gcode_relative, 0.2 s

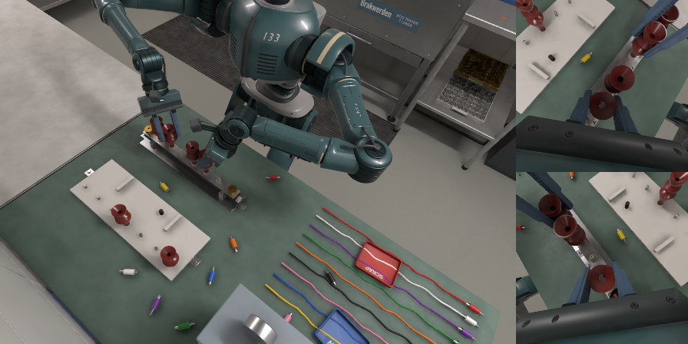R 420 -56 120, 22 45 -86, 91 -41 2, 36. L 418 79 119, 22 -45 -87, -90 -44 0, 36. Base. Camera 780 478 834, -49 -29 -82, -61 78 9

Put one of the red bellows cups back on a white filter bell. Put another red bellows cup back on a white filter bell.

T1 G91 G1 X1.2 Y0.7 Z-7.9 A0.0 B0.0 C0.0 S0.2
T2 G91 G1 X0.3 Y-1.2 Z-8.1 A0.4 B-0.2 C0.0 S0.0
